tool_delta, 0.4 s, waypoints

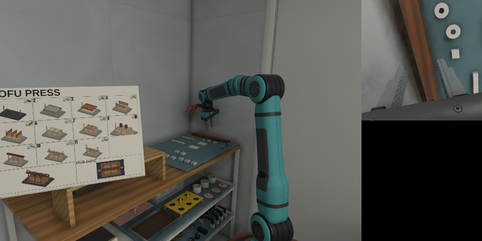R 198 393 1542, 15 97 17, -62 23 -75, 47. Base. Camera 489, 0 22 98, 100 -1 0

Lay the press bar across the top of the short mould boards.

R500500566500500500500 B500500500
